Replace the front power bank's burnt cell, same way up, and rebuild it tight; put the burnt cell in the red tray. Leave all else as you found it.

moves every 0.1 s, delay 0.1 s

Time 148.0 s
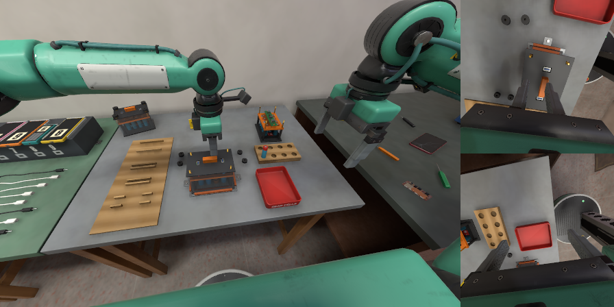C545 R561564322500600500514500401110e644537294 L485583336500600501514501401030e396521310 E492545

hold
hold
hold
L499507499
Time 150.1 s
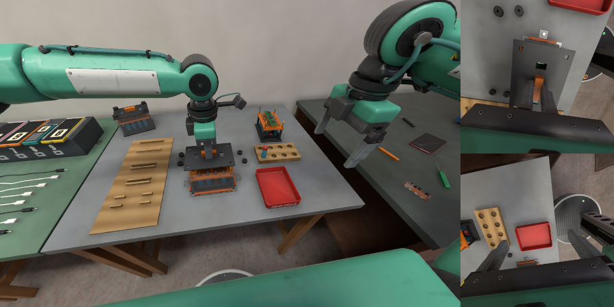C545 R561564322500600500514500401110e644537294 L483583334500600499513500401013e394522309 E492545

L489494532
L486504541
L484509546e503513507
L484510548e506512508
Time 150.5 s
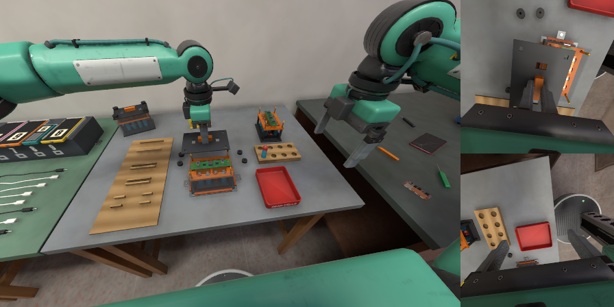C545 R560564322500600500514500401110e644537294 L478581348500600499514499401013e394523310 E492545

L485510548e508513509
L485510547e511513510
L484510548e514513511
L484510549e517514512
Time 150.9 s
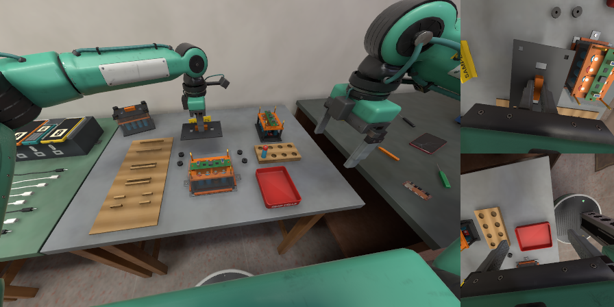C545 R561564322500600500514500401110e644537294 L473585367500600499513499401013e397529313 E492545

L484511547500499500500e520516513
L485517544e522519514
L487525539e521521513
L492535525e514523510
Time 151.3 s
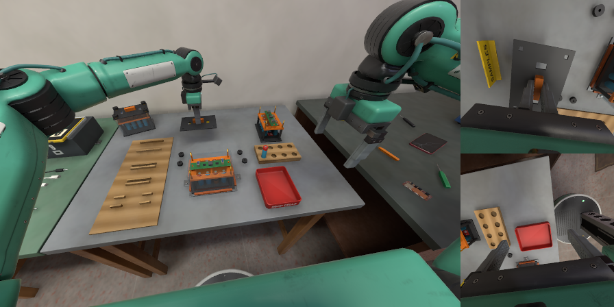C545 R561564322500600500514500401110e644537293 L465593390500600498514498401013e404535319 E492545

L496544513e508525507
L498541504
L499533500
L499523498
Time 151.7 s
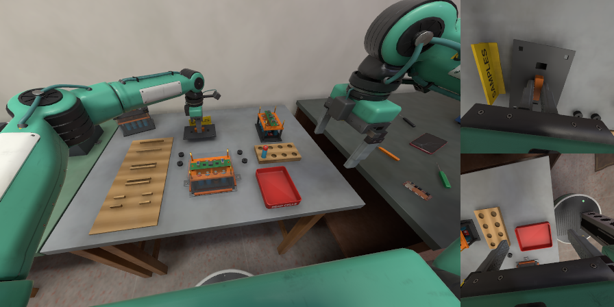C545 R561564321500600500514500401110e644537293 L464610396500600498514499401013e408545322 E492545

L500513498
L500505498
hold
L499501499
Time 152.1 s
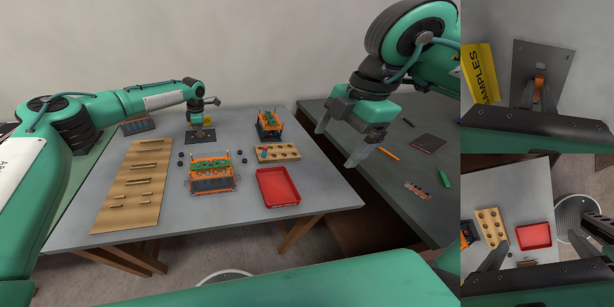C545 R561564322500600500514500401110e644537294 L464615396500600499514499401013e407549322 E492545

hold
L499501499500500500517
hold
hold
hold
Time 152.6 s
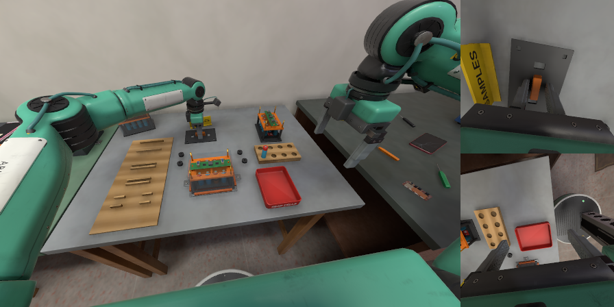C545 R560564322500600500514500401110e644537294 L464615396500600499514499401030e407549322 E492545

L500499499
L500491499
L500480498
L500465495e501482498
L502456490e500476496
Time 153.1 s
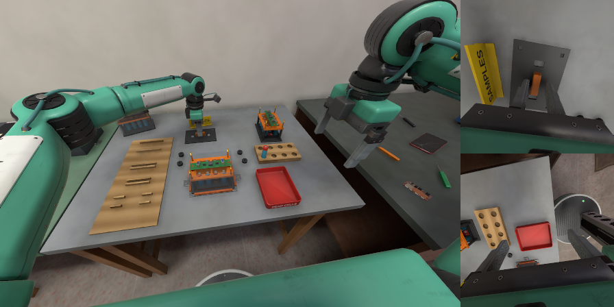C545 R561564321500600500514500401110e644537293 L464610395500600499514499401030e407547322 E492545

L505457478e493475493
L509464467500500500540
L512472458500500500540
L513480453500500500540
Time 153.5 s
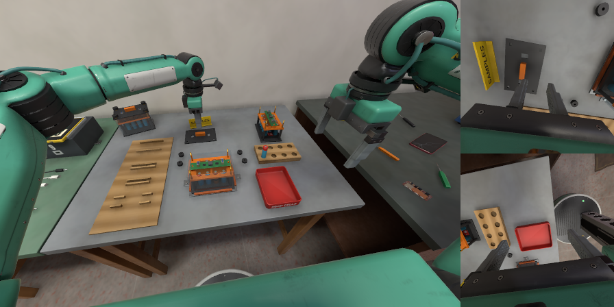C545 R560564322500600500514500401110e644537293 L467593385500600500514500401047e403536318 E492545

L514483451500500500540e485485489
L514484451499500500534e489485490
L514484451e491486491
L514485452e493487492
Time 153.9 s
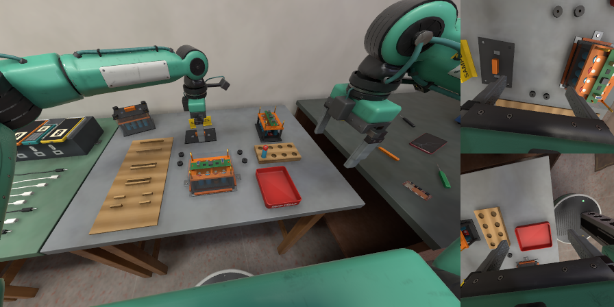C545 R561564322500600500514500401110e644537294 L474586364499600500514500401110e397529314 E492545

L514484452500500499500e494487492
L514485452e496487492
L513488454e499488494
L512493458e500491496
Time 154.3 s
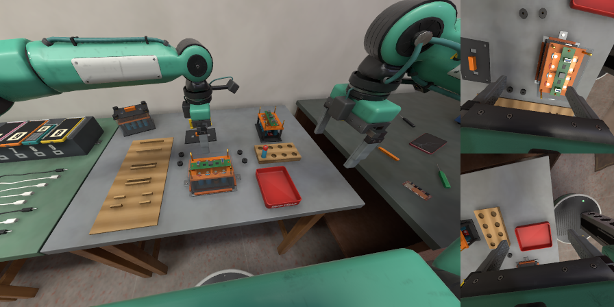C545 R561564322500600500514500401110e644537294 L480579344500600500514500401110e394522310 E492545

L509507469e502500501
L505521481e501508504
L502525491e500511505
L500520497
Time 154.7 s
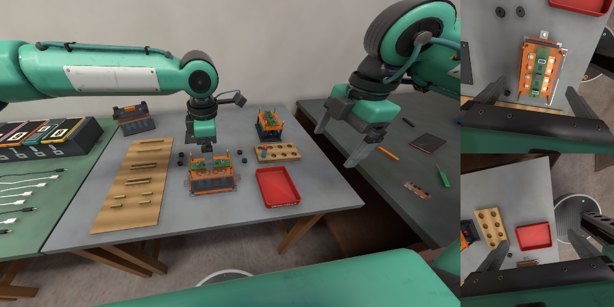C545 R560564322500600500514500401110e644537294 L483584333500600500514500401110e394521309 E492545

L499511499
L499503498500501500500
hold
hold
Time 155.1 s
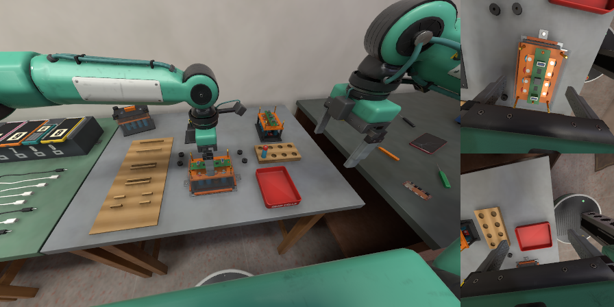C545 R561564322500600500514500401110e644537294 L483588333500600500514500401110e394524310 E492545

L499506500
L499514500
L499520499
L500522499
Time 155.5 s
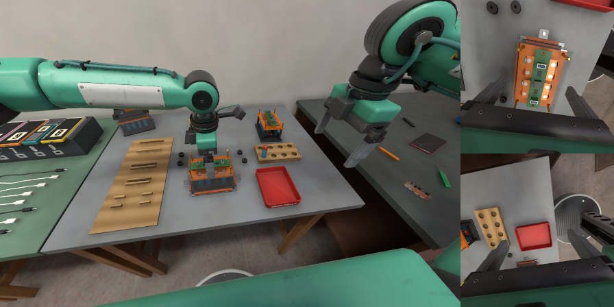C545 R561564322500600500514500401110e644537294 L483593333500600499513499401110e394525311 E492545

L499520499
L499516498e500507503
L499507499e500502501
Le500502501
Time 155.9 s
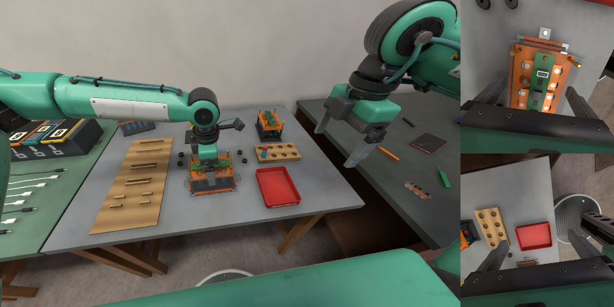C545 R561564322500600500514500401110e644537294 L483601333500600499514499401110e394530313 E492545

hold
hold
L499500499500500500480
hold
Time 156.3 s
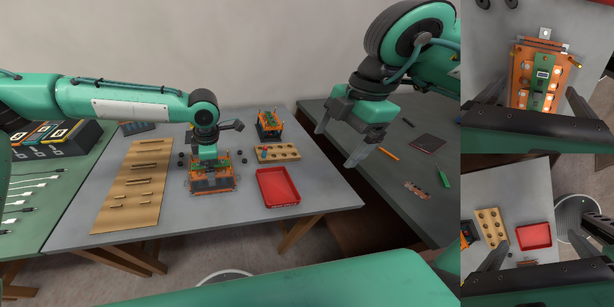C545 R561564322500600500514500401110e644537294 L483601333500600499514500401108e394530313 E492545

hold
L500499498500500500494
hold
hold
L499499499
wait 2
L499490499
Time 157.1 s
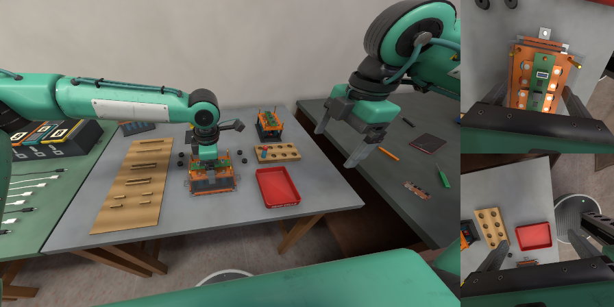C545 R561564322500600500514500401110e644537294 L483601333500600499514499401094e394530313 E492545

L499479499
L499472499e499486494
L499468499e500483493
L499467499
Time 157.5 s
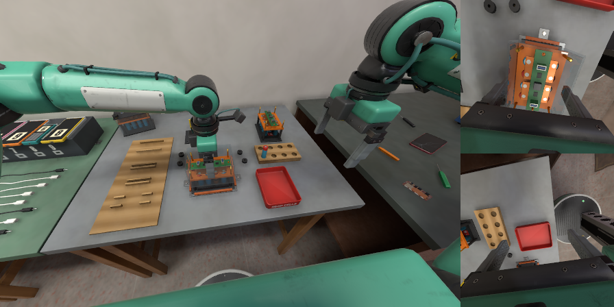C545 R561564322500600500514500401110e644537294 L483592333500600499513499401094e394526311 E492545

L500465499
L499458499
L499452502e502480491
L498457510e504483493
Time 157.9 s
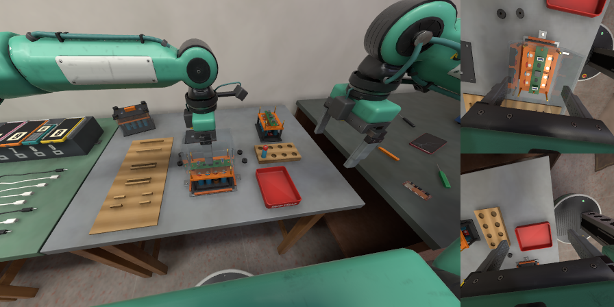C545 R561564322500600500514500401110e644537294 L483575333500600499513499401094e394520308 E492545

L496470520e505492499
L494490534e507504506
L493506545e509511510
L492515549501499500500e510516513
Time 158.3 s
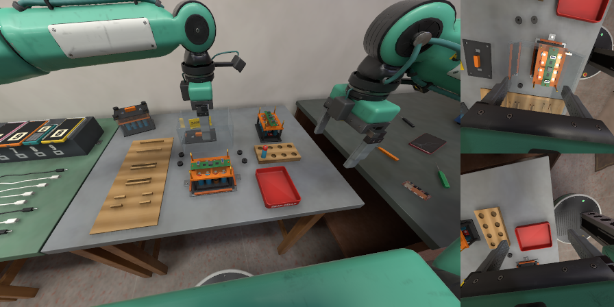C545 R560564322500600500514500401110e644537294 L482566345500600499513499401094e396516308 E492545

L491520549501499500500e511518514
L492530541e510521514
L494540531e508524513
L497548518e503526511
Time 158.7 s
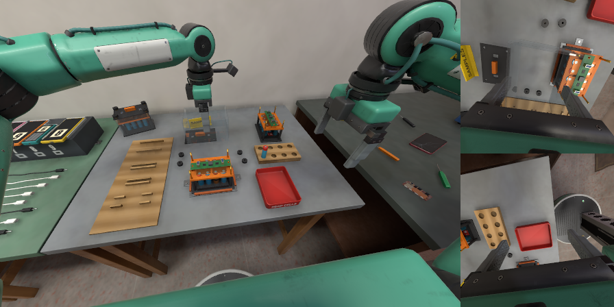C545 R560564322500600500514500401110e644537294 L479577364500600499514499401094e400523313 E492545

L498551506e500525509
L499547500
L499539498
L499526498
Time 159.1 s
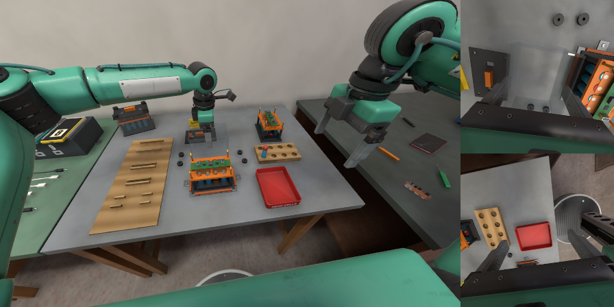C545 R560564322500600500514500401110e644537293 L478598368500600499514500401094e401533317 E492545

L499515498
hold
L500501499
hold
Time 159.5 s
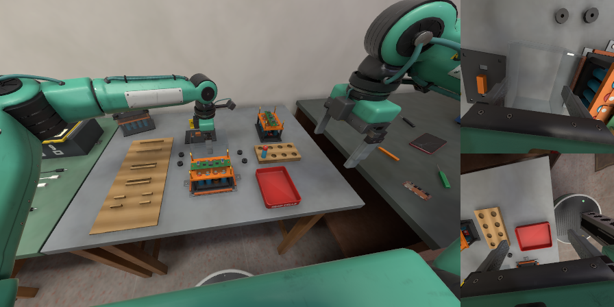C545 R561564322500600500514500401110e644537294 L478604368500600500514500401094e400538318 E492545

hold
L499501499500500500516
hold
hold
hold
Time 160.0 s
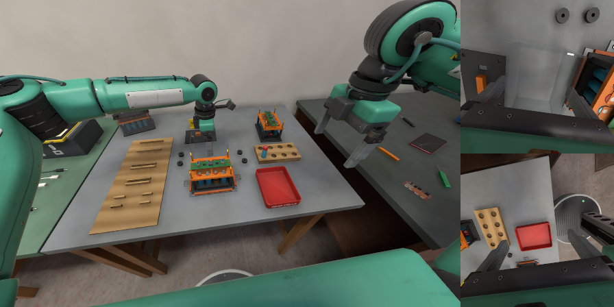C545 R561564322500600500514500401110e644537293 L478605368500600499514499401110e400538318 E492545

L500497498
L500490499
L499480499
L499466498e502483496
